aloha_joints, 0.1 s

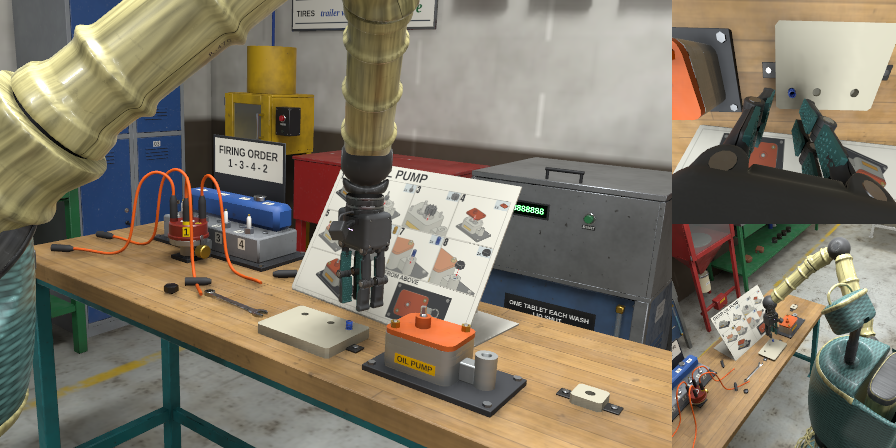R joints 140 28 24 116 -55 -46 53, 667 -209 79, 0 -1 -100, 10 99 -1, 36. Torso joints 545. Camera -67 -946 447, 66 72 -23, 74 -67 3
[2.441, 0.486, 0.418, 2.016, -0.957, -0.810, 0.920, 0.32, 0.545]

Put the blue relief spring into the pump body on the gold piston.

[2.431, 0.484, 0.425, 2.018, -0.959, -0.796, 0.916, 0.32, 0.544]
